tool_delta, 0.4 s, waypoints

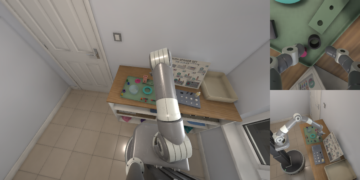R 249 799 669, -1 100 3, -33 -3 94, 41, tips 0 -33 176, 30 124 157, 0 31 178, -30 125 157. Base. Camera 1724, 0 83 56, 100 0 0

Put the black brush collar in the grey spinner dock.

R500499524500500500499t500502500i500500500m500498500r500500500 B500500500
